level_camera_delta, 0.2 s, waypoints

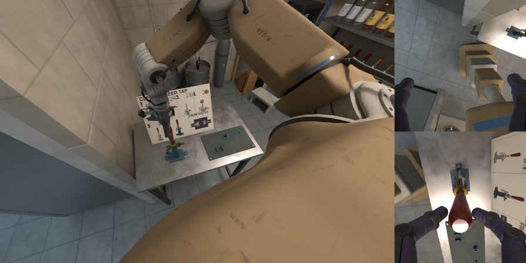R -125 474 342, 0 100 0, -15 0 99, 32, tips 0 -25 146, 0 24 147. L -400 121 56, 0 100 0, 76 0 65, 126, tips 0 75 146, 0 -74 147. Base. Head -40 54. Camera 735, 0 81 58, 100 0 0

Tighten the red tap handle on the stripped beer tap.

R500500500500501501492t500504500i500495500 L500500500500500500500 B500500500
